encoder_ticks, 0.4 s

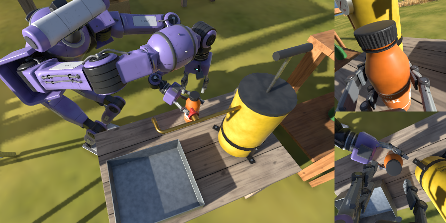R joints 153 37 -95 69 -65 88 143, 684 98 290, 0 0 -100, 99 16 0, 68. L joints 102 72 -89 128 -14 -74 107, 703 110 127, 95 -12 -29, -12 -99 0, 67. Torso joints 157. Camera 814 -470 903, -24 53 -81, 91 41 0
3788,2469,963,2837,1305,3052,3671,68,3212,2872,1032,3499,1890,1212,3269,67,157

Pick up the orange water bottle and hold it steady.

3781,2461,960,2834,1298,3039,3685,68,3208,2862,1033,3511,1886,1198,3261,55,157
